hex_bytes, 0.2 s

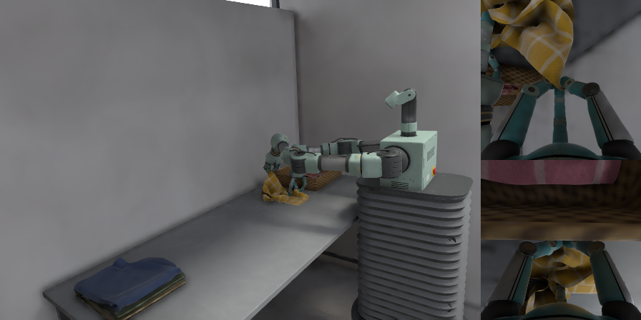R 288 698 1992, 0 100 0, 36 0 -93, 61, tips 0 -6 145, 9 7 145, -86 49 137. L 121 542 1932, -24 80 56, -86 9 -50, 0, tips 0 7 148, 5 -7 148, -5 -6 148. Base. Camera 1492, -2 24 97, 100 8 0

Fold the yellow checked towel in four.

7F681178B7FF80381EACC8008008008008008008008008008008008008008008009E1800800800800800800800800800800800800
